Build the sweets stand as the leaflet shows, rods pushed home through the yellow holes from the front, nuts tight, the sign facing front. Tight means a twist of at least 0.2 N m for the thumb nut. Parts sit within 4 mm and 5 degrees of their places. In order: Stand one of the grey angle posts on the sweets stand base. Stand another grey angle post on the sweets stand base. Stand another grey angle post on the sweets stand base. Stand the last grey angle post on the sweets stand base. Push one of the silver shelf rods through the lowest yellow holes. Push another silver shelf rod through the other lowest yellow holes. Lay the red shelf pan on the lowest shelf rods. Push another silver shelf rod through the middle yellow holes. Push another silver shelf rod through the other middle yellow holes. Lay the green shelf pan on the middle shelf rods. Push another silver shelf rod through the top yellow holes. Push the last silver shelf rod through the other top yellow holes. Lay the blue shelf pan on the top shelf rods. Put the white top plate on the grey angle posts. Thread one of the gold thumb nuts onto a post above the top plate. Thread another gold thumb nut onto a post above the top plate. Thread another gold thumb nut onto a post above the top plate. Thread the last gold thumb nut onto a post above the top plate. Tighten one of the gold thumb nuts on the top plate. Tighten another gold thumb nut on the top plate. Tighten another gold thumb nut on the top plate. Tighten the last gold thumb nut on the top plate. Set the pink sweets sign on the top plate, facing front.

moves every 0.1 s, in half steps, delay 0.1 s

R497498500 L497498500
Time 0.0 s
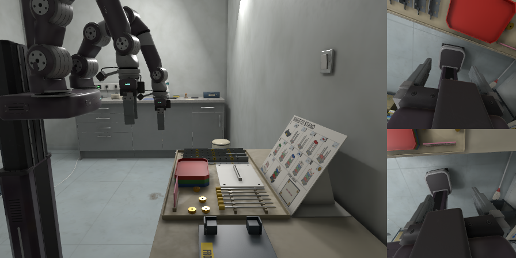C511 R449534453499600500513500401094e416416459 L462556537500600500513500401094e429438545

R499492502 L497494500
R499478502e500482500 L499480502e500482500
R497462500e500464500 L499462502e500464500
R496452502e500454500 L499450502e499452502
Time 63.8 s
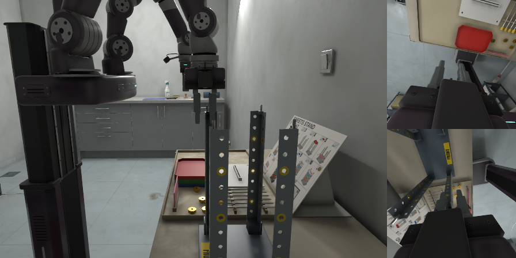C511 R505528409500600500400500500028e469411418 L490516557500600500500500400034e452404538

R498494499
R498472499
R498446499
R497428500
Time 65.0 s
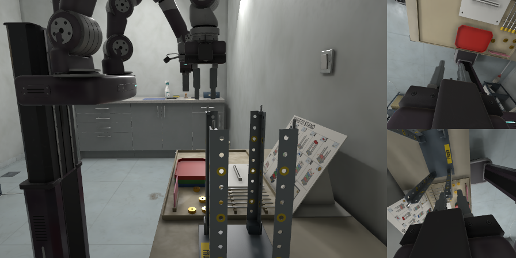C511 R506513409499600500400499500028e460404420 L490516557499600500500500400034e452404538

B499515500
B497530500
B495544500
B495553499
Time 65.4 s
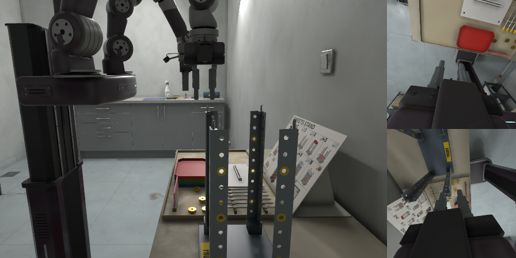C511 R505514416499600500400499501028e459404431 L490515563499600501500501400034e451404549

B495555499
B495552500
B496542500
B497528500
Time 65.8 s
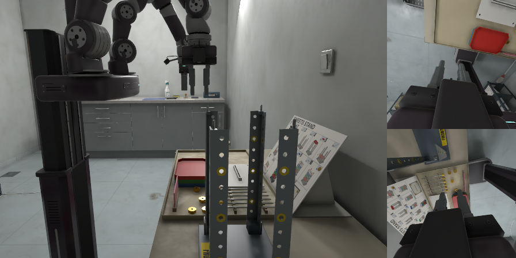C511 R502513442500600499400500500028e457404452 L487516589500600499500499400034e450404570

B499512500
hold
hold
hold
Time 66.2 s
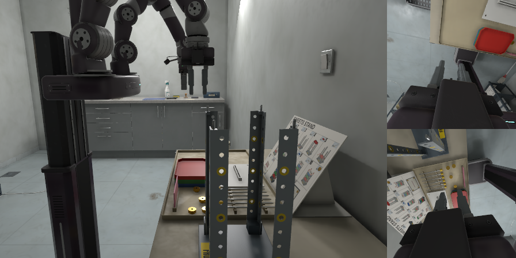C511 R502513444500600500400500501028e457404455 L487516592500600500500500400034e449403573

hold
hold
hold
hold
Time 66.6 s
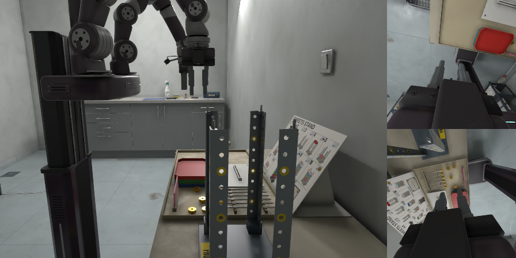C511 R502513445500600499400500501028e457404455 L487516593500600500500500400034e449404573

hold
R490522502500484497519
R481548510500464497500
R472574518498444496500
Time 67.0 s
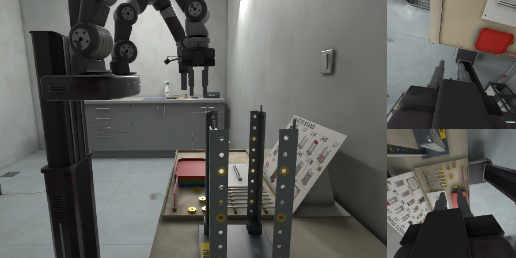C511 R501517445500600499400500493047e459405455 L487516592500600500500500400034e449404573

R466592522498432493500
R465608520495424491500
R467616517495420488500
R477622509492422485500e572586492
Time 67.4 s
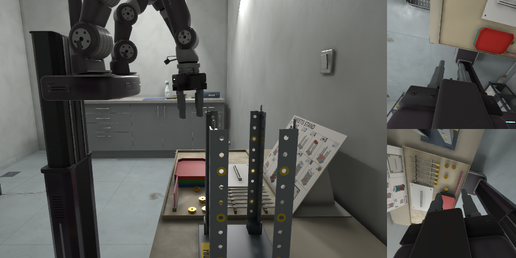C511 R495537450505600499416504445047e469416455 L487516592500600500500500400034e449404573

R484624500488428480500e578604487
R491624498485434477500
R498624496484436479500
R515620489483440486500
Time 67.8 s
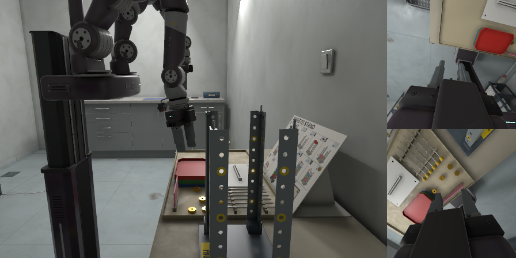C511 R492564450519598497455506411047e484441452 L487516592500600500500500400034e449403573

R536612485485446493500
R561594480490456502500
R579576477498468509500
R575554479501478511500
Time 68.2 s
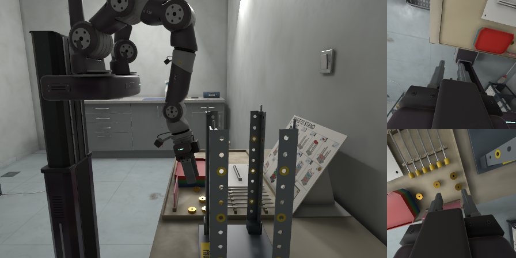C511 R502586447522597497490499400047e490462448 L487516592500600500500500400034e449403573

R557536485502484510500
R530518492
R509504495500498500500
hold
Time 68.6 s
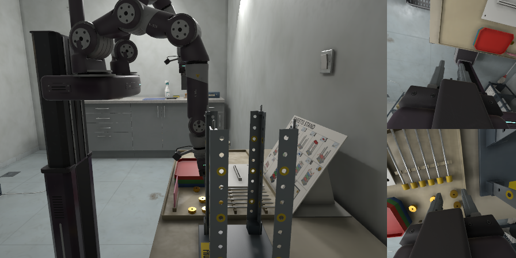C511 R512594444516599500500500400047e492468447 L487516592500600500500500400034e449403573

hold
hold
hold
hold
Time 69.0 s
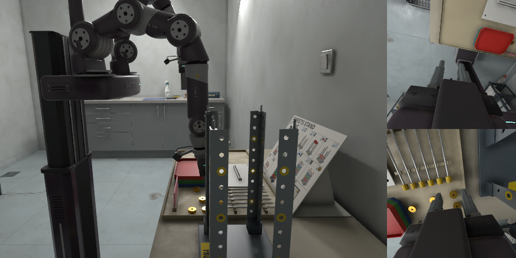C511 R512593444517599500500500400047e492468447 L487516592500600500500500400034e449403573

R502530504
R508558506
R503556505
R500534500
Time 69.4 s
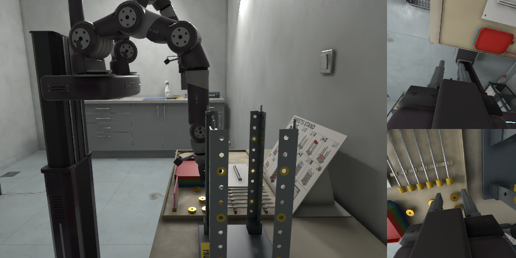C511 R514601445517599500500500400047e493477448 L487516592500600500500500400034e449403573

R498516499
R500506500
R507502501
R518500500
